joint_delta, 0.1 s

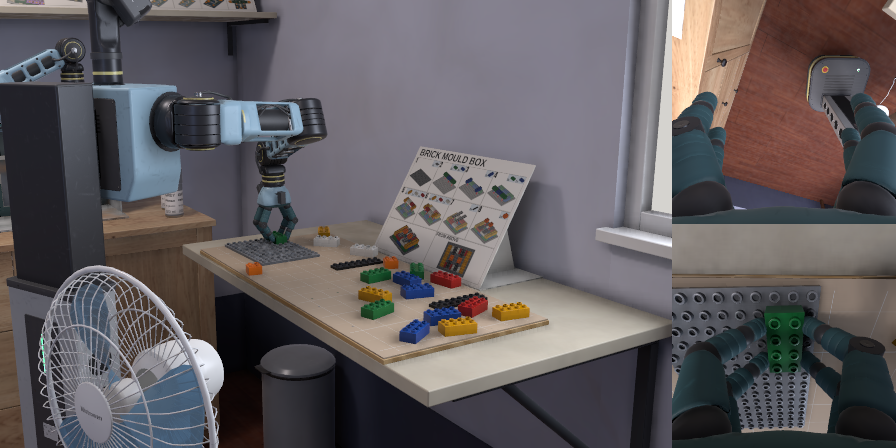R joints 89 19 -110 78 -88 70 -96, 513 -69 38, 2 -1 -100, 91 -42 2, 25, tips 19 -20 129, 19 21 131, -19 21 131, -19 -20 130. L joints 95 104 -65 125 -73 115 -65, 283 421 299, 0 0 -100, 0 -100 0, 112, tips 19 66 131, 19 -66 131, -19 -66 131, -19 66 131. Torso joints 736. Base. Camera -1062 -1314 510, 81 54 -22, 55 -83 -1

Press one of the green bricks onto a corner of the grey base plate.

R500501502500504504498496t500499500i500501501m500502500r500499500 L501497502497501503501500 T499 B500500500
